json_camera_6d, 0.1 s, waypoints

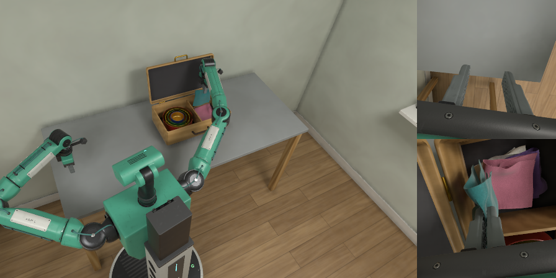R -25 -311 2025, -11 65 75, 48 70 -53, 3. L -676 136 1541, -10 65 75, 42 71 -56, 44. Base. Camera 2293, 11 -66 -75
{"right": {"position": [-0.025, -0.311, 2.025], "rotation": [0.870, -0.303, 0.390, 0.481, 0.698, -0.531], "gripper": 0.003}, "left": {"position": [-0.676, 0.136, 1.541], "rotation": [0.901, -0.259, 0.347, 0.421, 0.711, -0.563], "gripper": 0.044}, "base": [0.000, 0.000, 0.000]}

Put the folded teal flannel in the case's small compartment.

{"right": {"position": [-0.022, -0.291, 2.031], "rotation": [0.867, -0.310, 0.390, 0.486, 0.698, -0.526], "gripper": 0.000}, "left": {"position": [-0.676, 0.136, 1.541], "rotation": [0.898, -0.268, 0.348, 0.429, 0.707, -0.562], "gripper": 0.044}, "base": [0.000, 0.000, 0.001]}
